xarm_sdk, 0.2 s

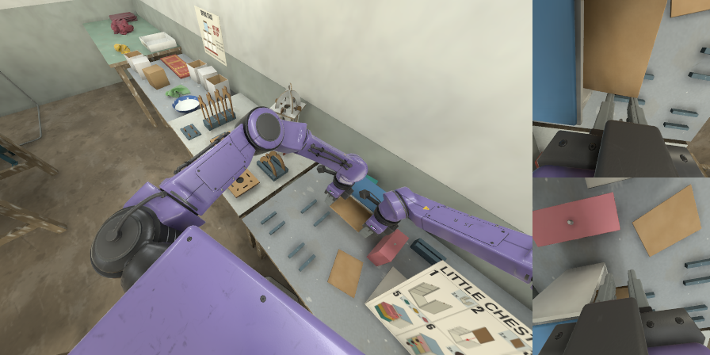R 498 -145 126, -2 -1 -100, -95 31 1, 24. L 548 11 126, -1 1 -100, -95 31 1, 24. Base. Camera 111 40 771, 48 32 -81, 55 -83 0
right.set_servo_cartesian([497.9, -145.3, 126.1, 179.3, -1.0, -108.1])
right.set_gripper_position(214)
left.set_servo_cartesian([548.1, 11.3, 126.2, 179.4, 0.3, -107.9])
left.set_gripper_position(221)
base.move(0.0, 0.0, 0.0)

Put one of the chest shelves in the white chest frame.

right.set_servo_cartesian([499.3, -142.2, 127.6, 179.5, -0.3, -108.1])
left.set_servo_cartesian([546.5, 6.7, 126.7, 179.6, -0.6, -108.0])
